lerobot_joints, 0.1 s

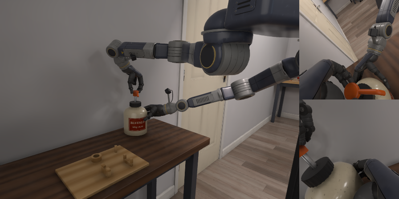R joints -16 59 -83 35 75 2 65, 593 279 90, -4 91 -40, 100 5 0, 96, tips 15 -17 120, 21 110 122, 4 109 124, -12 104 122, -28 102 103. L joints -2 93 89 49 -60 -107 -108, 591 309 234, -5 2 -100, -40 92 4, 28, tips 16 -24 124, 23 -67 125, 5 -67 124, -10 -43 56, -22 -42 51. Torso joints 575. Base. Camera -332 590 415, 91 -36 -23, -36 -93 1
{"right_j1.pos": -15.8, "right_j2.pos": 59.2, "right_j3.pos": -82.6, "right_j4.pos": 35.2, "right_j5.pos": 75.4, "right_j6.pos": 1.9, "right_j7.pos": 65.5, "right_grip.pos": 100, "right_thumb_x.pos": 15.0, "right_thumb_y.pos": -16.6, "right_thumb_z.pos": 119.7, "right_index_x.pos": 20.9, "right_index_y.pos": 109.5, "right_index_z.pos": 122.1, "right_middle_x.pos": 4.0, "right_middle_y.pos": 108.5, "right_middle_z.pos": 124.3, "right_ring_x.pos": -12.5, "right_ring_y.pos": 103.6, "right_ring_z.pos": 121.9, "right_little_x.pos": -28.2, "right_little_y.pos": 101.8, "right_little_z.pos": 103.2, "left_j1.pos": -2.1, "left_j2.pos": 93.4, "left_j3.pos": 89.5, "left_j4.pos": 49.4, "left_j5.pos": -60.0, "left_j6.pos": -107.0, "left_j7.pos": -107.7, "left_grip.pos": 29, "left_thumb_x.pos": 15.5, "left_thumb_y.pos": -23.9, "left_thumb_z.pos": 124.2, "left_index_x.pos": 22.9, "left_index_y.pos": -66.9, "left_index_z.pos": 124.8, "left_middle_x.pos": 4.6, "left_middle_y.pos": -66.7, "left_middle_z.pos": 124.3, "left_ring_x.pos": -10.0, "left_ring_y.pos": -43.1, "left_ring_z.pos": 56.1, "left_little_x.pos": -21.9, "left_little_y.pos": -42.2, "left_little_z.pos": 51.0, "t1.pos": 575.3, "forward.pos": 0.0, "left.pos": 0.0, "turn_left.pos": 0.0}

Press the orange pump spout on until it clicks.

{"right_j1.pos": -15.8, "right_j2.pos": 58.8, "right_j3.pos": -81.4, "right_j4.pos": 35.6, "right_j5.pos": 75.1, "right_j6.pos": 1.4, "right_j7.pos": 64.5, "right_grip.pos": 100, "right_thumb_x.pos": 15.1, "right_thumb_y.pos": -15.0, "right_thumb_z.pos": 120.5, "right_index_x.pos": 21.0, "right_index_y.pos": 105.7, "right_index_z.pos": 123.8, "right_middle_x.pos": 3.6, "right_middle_y.pos": 106.9, "right_middle_z.pos": 124.6, "right_ring_x.pos": -12.5, "right_ring_y.pos": 104.7, "right_ring_z.pos": 121.8, "right_little_x.pos": -28.3, "right_little_y.pos": 101.8, "right_little_z.pos": 103.2, "left_j1.pos": -2.0, "left_j2.pos": 94.9, "left_j3.pos": 91.0, "left_j4.pos": 49.3, "left_j5.pos": -62.2, "left_j6.pos": -106.9, "left_j7.pos": -107.6, "left_grip.pos": 13, "left_thumb_x.pos": 20.2, "left_thumb_y.pos": -64.8, "left_thumb_z.pos": 106.8, "left_index_x.pos": 20.6, "left_index_y.pos": -46.2, "left_index_z.pos": 117.5, "left_middle_x.pos": 5.4, "left_middle_y.pos": -48.1, "left_middle_z.pos": 116.6, "left_ring_x.pos": -10.3, "left_ring_y.pos": -42.5, "left_ring_z.pos": 55.9, "left_little_x.pos": -21.5, "left_little_y.pos": -41.7, "left_little_z.pos": 51.2, "t1.pos": 574.9, "forward.pos": 0.0, "left.pos": 0.0, "turn_left.pos": 0.0}
